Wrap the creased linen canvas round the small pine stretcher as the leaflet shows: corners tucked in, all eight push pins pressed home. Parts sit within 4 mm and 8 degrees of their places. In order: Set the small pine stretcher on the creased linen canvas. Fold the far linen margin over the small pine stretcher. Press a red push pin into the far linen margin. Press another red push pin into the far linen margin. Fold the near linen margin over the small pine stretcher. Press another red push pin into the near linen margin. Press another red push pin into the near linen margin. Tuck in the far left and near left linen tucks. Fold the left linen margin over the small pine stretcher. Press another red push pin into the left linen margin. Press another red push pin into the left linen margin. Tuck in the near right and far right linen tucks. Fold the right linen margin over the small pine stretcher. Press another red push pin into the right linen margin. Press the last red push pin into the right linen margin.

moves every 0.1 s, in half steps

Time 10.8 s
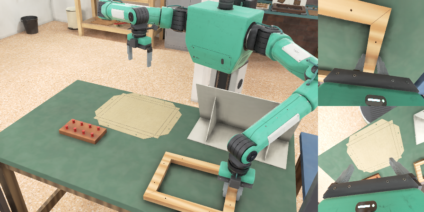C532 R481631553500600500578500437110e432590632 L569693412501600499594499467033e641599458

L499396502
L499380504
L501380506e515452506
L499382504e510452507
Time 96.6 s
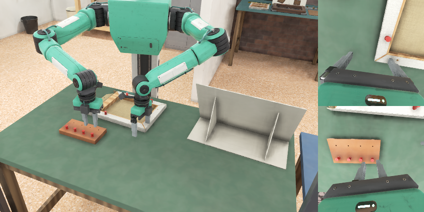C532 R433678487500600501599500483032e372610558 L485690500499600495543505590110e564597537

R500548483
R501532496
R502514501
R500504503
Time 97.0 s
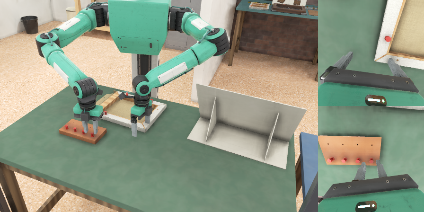C532 R433684485500600500599500483032e374614557 L485690500499600495543505590110e564597537

hold
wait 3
R502498501
hold
hold
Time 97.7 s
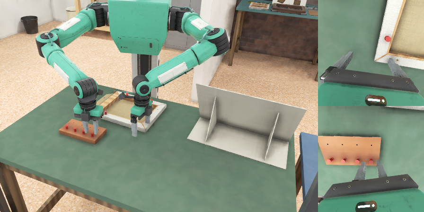C532 R434684485500600500599500483032e375614557 L485690500499600495543505590110e564597537

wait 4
R500504503
R502512504
R500520503
R500524503
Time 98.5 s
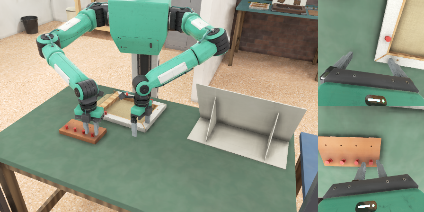C532 R434686486500600500599500483032e375616557 L485690500499600495543505590110e564597537

R500518503
R500510503
hold
hold
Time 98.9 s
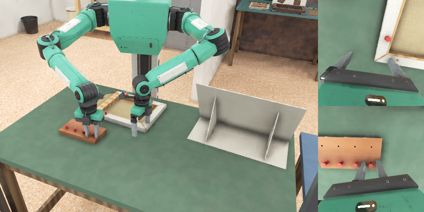C532 R434689486500600500599500483032e375617557 L485690500499600495543505590110e564597537

R500500503500500500468
hold
hold
R500498500
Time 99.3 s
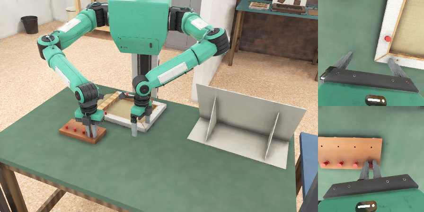C532 R434690486500600500599500483012e375617557 L485690500499600495543505590110e564597537

R500494500
R499480502
R499462504
R503434517500498500500
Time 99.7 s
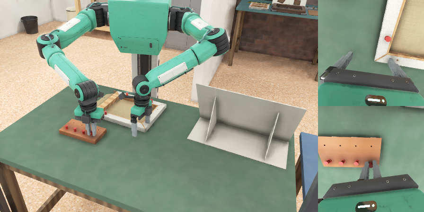C532 R434686486500600500599500483012e375615557 L485690500499600495543505590110e564597537

R505414534500494500500
R511412560500492500500
R514426582501488498500
R516436593501486498500
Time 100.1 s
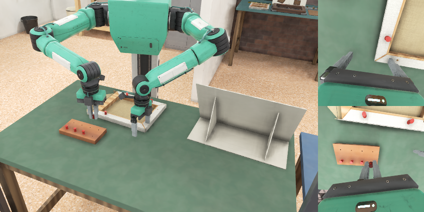C532 R435671495500600499599500487012e366607560 L485690500499600495543505590110e564597537

R518438595503486500500
R524442596503486500500
R533444598503484500500
R546456593502482501500
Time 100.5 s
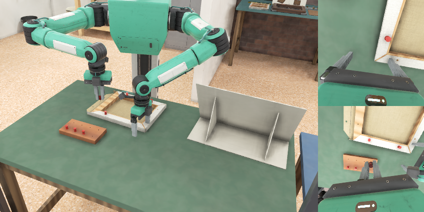C532 R440658517500600499600500499012e359601564 L485690500499600495543505590110e564597537

R562470588502482501500e518482489
R581490579503482500500e539488477
R593506565501482498500e558502468 Le494500498
R600522550500482500500
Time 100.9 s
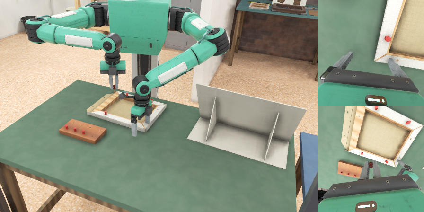C532 R455655533500600500599500512012e366599560 L485690500499600495543505590109e563596537

R603532538500484500500
R603542528501486498500
R602544523501486498500
R602548520498486499500
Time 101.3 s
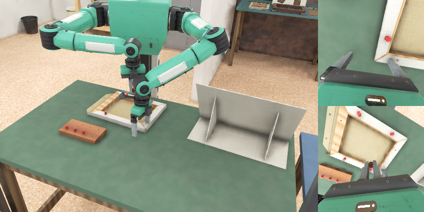C532 R477663539499600501597500523012e385604553 L485690500499600495543505590110e563596537

R601548517498486499500
R600548516498488499500
R594548517498488499500
R571552515498490499500
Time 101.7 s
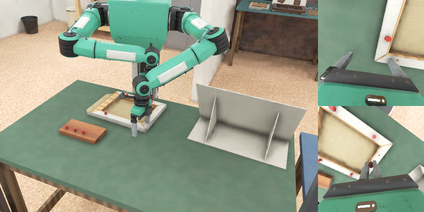C532 R498673542499600500595501532012e405610549 L485690500499600495543505590110e563596537

R543552509500494497500
R516546505
R503530502
R497514500500500500500
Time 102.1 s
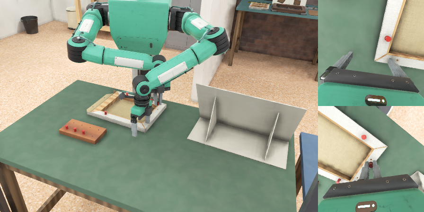C532 R504683543500600500594500535012e411616550 L485690500499600495543505590110e563596537

hold
hold
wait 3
R499504502
R500512503
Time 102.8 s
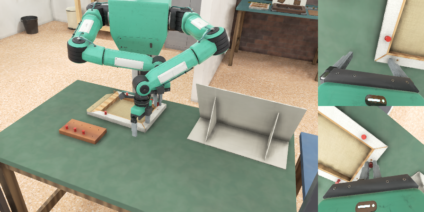C532 R504684543500600500594500535012e411616550 L485690500498600495543505590110e563596537

R500514503
R499512502
R499510502
R499512502
